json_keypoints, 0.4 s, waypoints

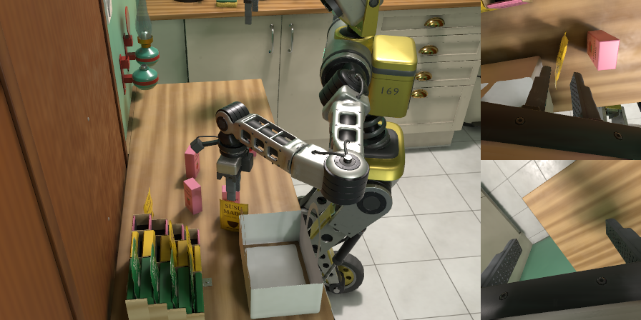R 380 -349 308, 0 0 -100, 0 100 0, 110. L 284 376 138, 1 0 -100, -8 -100 0, 27. Base. Camera 61 1336 949, 17 -79 -59, -98 -21 0
{"right": {"points": [380.3, -348.8, 428.4, 380.0, -414.0, 308.4, 380.0, -284.0, 308.3]}, "left": {"points": [282.9, 377.0, 257.7, 281.8, 353.0, 137.8, 285.3, 399.9, 137.6]}, "base": [0.0, 0.0, 0.000]}

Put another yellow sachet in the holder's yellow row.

{"right": {"points": [380.6, -348.7, 428.1, 380.3, -413.8, 308.2, 380.3, -283.8, 308.1]}, "left": {"points": [280.4, 377.1, 211.6, 279.4, 356.8, 91.7, 282.4, 396.7, 91.5]}, "base": [-0.1, 0.0, 0.000]}
